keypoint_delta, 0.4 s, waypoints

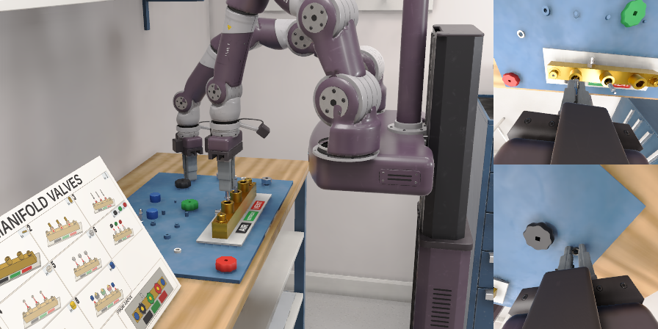R -177 565 1710, 0 100 0, -46 0 89, 15. L -54 467 1337, 0 100 0, 34 0 94, 7. Base. Camera 590, -1 30 95, 100 2 0

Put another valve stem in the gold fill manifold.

R500500500498500504502500496 L500523500499500494503500507 B500500500
